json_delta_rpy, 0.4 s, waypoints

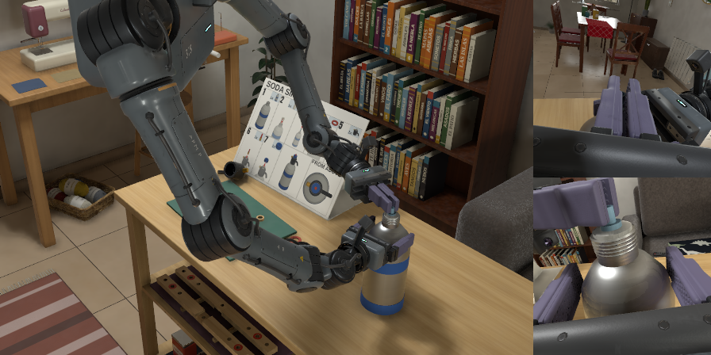R 481 79 982, 52 85 -7, 85 -52 0, 91. L 477 87 1049, 56 -83 -2, -83 -56 0, 8. Base. Camera 438 -1180 1847, -16 85 -51, 98 18 0

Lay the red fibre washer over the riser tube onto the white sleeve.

{"right": {"position": {"x": 0.0, "y": 0.0, "z": -0.1}, "rotation": {"roll": -0.1, "pitch": 0.0, "yaw": 0.0}, "grip": 0.86}, "left": {"position": {"x": 0.4, "y": 0.2, "z": -0.1}, "grip": 0.31}}
